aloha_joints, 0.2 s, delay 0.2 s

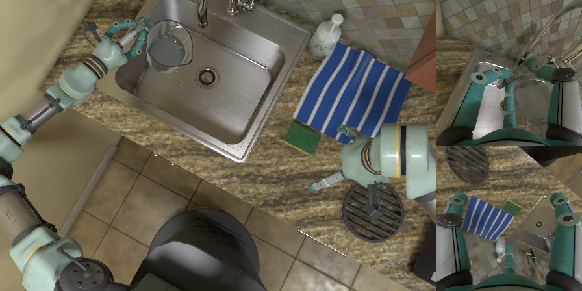R joints 112 29 -93 91 -111 120 113, 506 -130 312, 0 0 -100, 0 100 0, 142, tips 0 -82 147, 71 41 147, -71 41 147. L joints 32 75 -47 93 -34 -6 -99, 623 488 176, 97 -16 -19, 7 -56 82, 30, tips 0 41 146, 7 -3 144, -17 -9 146. Torso joints 467. Camera 318 73 1042, 13 8 -99, 47 -88 -1
[0.567, 1.302, -0.825, 1.619, -0.595, -0.101, -1.726, 0.21, 0.000, 0.041, 0.146, 0.007, -0.003, 0.144, -0.017, -0.009, 0.146, 1.954, 0.499, -1.620, 1.595, -1.945, 2.092, 1.967, 1.00, 0.000, -0.082, 0.147, 0.071, 0.041, 0.147, -0.071, 0.041, 0.147, 0.467]

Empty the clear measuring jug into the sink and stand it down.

[0.787, 1.351, -1.084, 1.712, -0.195, -0.332, -2.283, 0.18, 0.000, 0.037, 0.147, -0.006, 0.003, 0.135, -0.015, -0.010, 0.147, 1.953, 0.500, -1.619, 1.597, -1.945, 2.091, 1.968, 1.00, 0.000, -0.082, 0.147, 0.071, 0.041, 0.147, -0.071, 0.041, 0.147, 0.468]
